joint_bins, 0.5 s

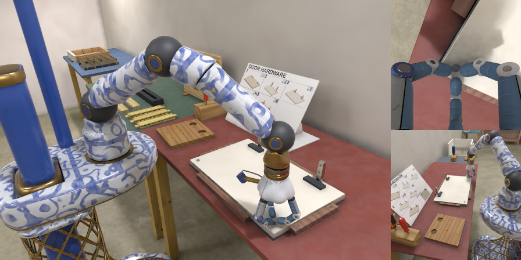R joints 64 54 9 76 -10 50 -53, 353 -482 35, 0 0 -100, 100 2 0, 14, tips 0 -15 133, 13 8 132, -13 8 133. Torso joints 586. Base. Camera -91 -928 610, 42 80 -43, 87 -49 -8

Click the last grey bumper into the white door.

129 130 129 128 129 125 127 0 128 134 128 124 125 128 133 126 128 128 128 128 128
